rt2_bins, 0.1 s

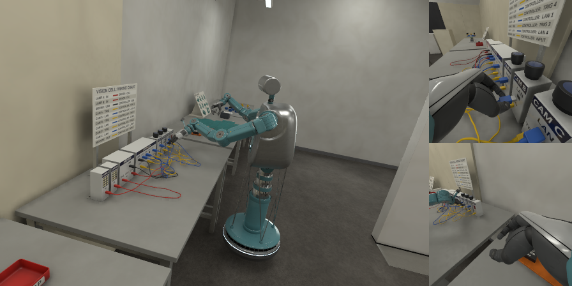R 516 -402 233, -22 63 -74, 94 34 0, 16, tips 15 25 124, 15 69 125, 7 43 74. L 697 210 99, 65 5 -75, 5 -100 -3, 4, tips 17 -35 124, 17 -61 125, 7 -46 62. Base. Camera 103 1814 694, 16 -94 -31, -97 -22 14

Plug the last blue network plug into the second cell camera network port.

0 128 128 128 128 128 128 212 128 128 128 128 128 128 128 128 128 129 128 128 128 129 132 255 128 128 128 128 128 128 128 128 128 128 128 128
